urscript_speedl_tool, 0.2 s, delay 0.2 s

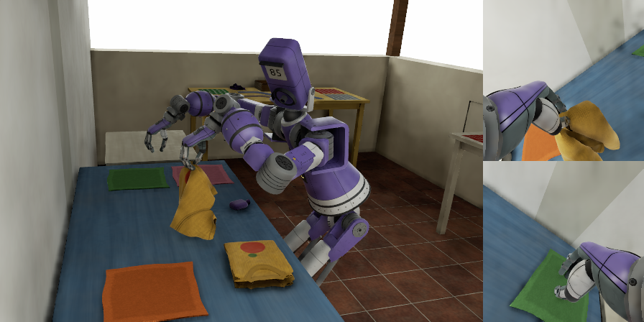R -348 592 1837, 0 100 0, -96 0 -26, 24, tips 15 28 124, 21 66 126, 4 66 125, -13 67 122. L -137 487 1361, 0 100 1, 96 0 27, 0, tips 16 -44 121, 20 -59 125, 3 -58 125, -13 -52 122. Base. Camera 1560, 1 32 95, 100 -5 0

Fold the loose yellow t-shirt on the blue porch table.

speedl(in_tool([0.000, 0.000, 0.000, 0.00, 0.00, 0.00]), a=5) # right
rq_move(192) # right
set_thumb([0.000, 0.000, 0.000]) # right
set_index([0.000, 0.000, 0.000]) # right
set_middle([0.000, 0.000, 0.000]) # right
set_ring([0.000, 0.000, 0.000]) # right
speedl(in_tool([0.005, 0.002, 0.002, 0.00, 0.00, -0.38]), a=5) # left
rq_move(255) # left
set_thumb([0.000, 0.000, 0.000]) # left
set_index([0.000, 0.000, 0.000]) # left
set_middle([0.000, 0.000, 0.000]) # left
set_ring([0.000, 0.000, 0.000]) # left
set_base([0.000, 0.000, 0.00])
